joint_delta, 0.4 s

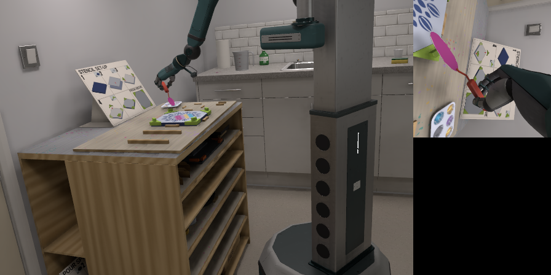R joints -30 62 93 -30 -59, 659 317 988, 67 -21 -71, 30 95 0, 13, tips 15 32 124, 23 60 125, 6 60 125. Torso joints 842. Base. Camera -869 1216 1227, 77 -57 -28, -61 -79 -9

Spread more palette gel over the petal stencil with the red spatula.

R564551400487434487t501519493i499490496m499491496 B500500500
